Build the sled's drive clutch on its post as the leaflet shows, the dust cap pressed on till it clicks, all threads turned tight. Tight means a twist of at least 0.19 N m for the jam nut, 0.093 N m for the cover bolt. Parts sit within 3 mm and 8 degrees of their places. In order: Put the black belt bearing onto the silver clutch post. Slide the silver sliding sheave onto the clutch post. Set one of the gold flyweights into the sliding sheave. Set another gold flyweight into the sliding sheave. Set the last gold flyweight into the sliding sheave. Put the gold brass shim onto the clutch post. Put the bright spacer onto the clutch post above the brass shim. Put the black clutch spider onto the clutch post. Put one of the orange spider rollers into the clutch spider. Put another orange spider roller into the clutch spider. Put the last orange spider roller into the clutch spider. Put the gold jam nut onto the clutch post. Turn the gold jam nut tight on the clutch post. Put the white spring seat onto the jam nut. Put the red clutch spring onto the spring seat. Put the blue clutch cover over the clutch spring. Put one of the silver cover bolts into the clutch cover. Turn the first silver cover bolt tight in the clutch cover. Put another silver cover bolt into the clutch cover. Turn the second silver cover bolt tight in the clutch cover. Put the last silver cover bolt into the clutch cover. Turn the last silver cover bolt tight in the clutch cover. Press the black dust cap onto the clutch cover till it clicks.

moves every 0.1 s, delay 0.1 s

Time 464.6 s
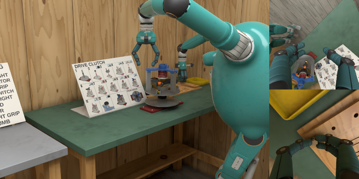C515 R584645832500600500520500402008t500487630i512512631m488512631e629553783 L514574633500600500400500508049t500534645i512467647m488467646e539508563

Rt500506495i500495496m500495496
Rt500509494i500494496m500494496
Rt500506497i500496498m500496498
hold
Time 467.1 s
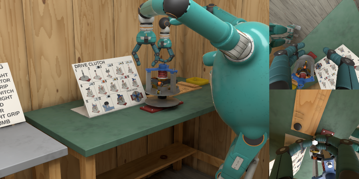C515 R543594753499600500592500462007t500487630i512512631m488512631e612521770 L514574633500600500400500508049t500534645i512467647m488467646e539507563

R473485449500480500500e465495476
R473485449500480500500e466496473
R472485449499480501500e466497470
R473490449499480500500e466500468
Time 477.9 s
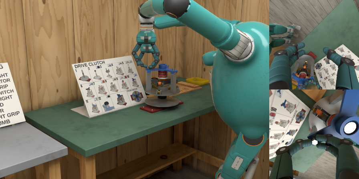C515 R519595709500600501598500479009t500486629i512511631m488513631e583531747 L514574633500600500400500508049t500534645i512467647m488467646e539507563

Rt500506496i500496496m500495497
R499500500500502500500t500505497i500496497
R500500500500510500500i500495498m500494498
R500500500500519500500t500505497m500493497
R500500500500530500500m500494498e501495499
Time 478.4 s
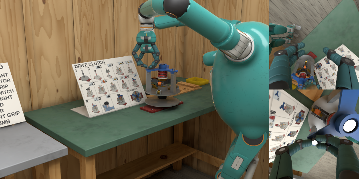C515 R519595709500600500594500465009t500486629i512511631m488513631e583531747 L514574633500600500400500508049t500534645i512467647m488467646e539507563

R500500501500539501500
R500500501501547501500
R500501501501553500500t500506497m500493497e501493498
R500501501500555500500t500507496i500494497m500493496
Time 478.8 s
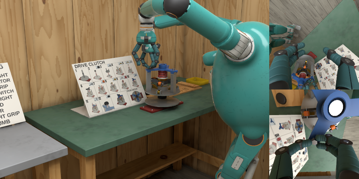C515 R520595709500600500550500413009t500486629i512511631m488513631e583529747 L514574633500600500400500508049t500534645i512467647m488467646e539507563

R501501501500556501500t500508496m500492496e502492499
R501501501501556500500
R501501501501556500500i500493497e501492497
R502501501500556500500t500508495
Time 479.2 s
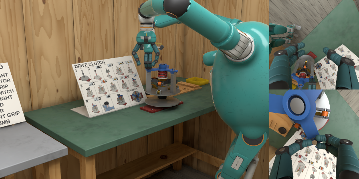C515 R520595709500600501468501405008t500486629i512511631m488513631e583525746 L514574633500600500400500508049t500534645i512467647m488467646e539507563

R502501500500555500500e502492498
R502501500501555500500
R502501500501556500500e501490496
R502501500500556500500
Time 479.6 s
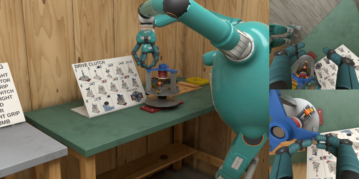C515 R520595708500600500408500461008t500487629i512511631m488513631e584521744 L514574633500600500400500508049t500534645i512467647m488467646e539508563

R502501499500556500500
R502501499501556500500e501490493
R502501499501556500500
R502501499501556500500e501489492
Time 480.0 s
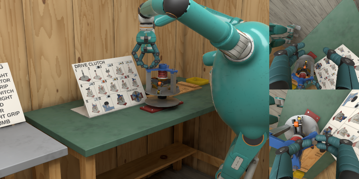C515 R520595708500600500410500544008t500487629i512511631m488513631e584518742 L514574633500600500400500508049t500534645i512467647m488467646e539507563

R501501499500555500500m500491495
R501501499500555500500e500490491
R501501499501556500500
R501501499501556500500
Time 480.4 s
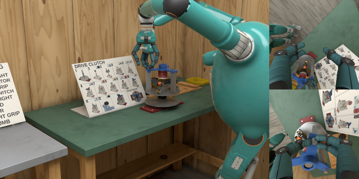C515 R520595708500600500473500596008t500487629i512511631m488513631e584513738 L514574633500600500400500508049t500534645i512467647m488467646e539507563

R501501499500555500500e500490490
R501501499500550500500
R500501499501543500500t500506496i500495497m500493496
R501501499501534500500t500502499i500498499m500497499
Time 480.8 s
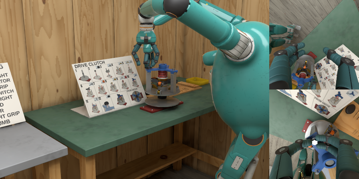C515 R519595708500600500546500589008t500487629i512511631m488513631e584510734 L514574633500600500400500508049t500534645i512467647m488467646e539507563

R501501499500525500500t500499500i500501500m500501500
R501501499500513500500t500498500i500502500m500502500e500496495
R500501499500504500500t500497500i500504500m500504500
R500500499t500497500m500503500
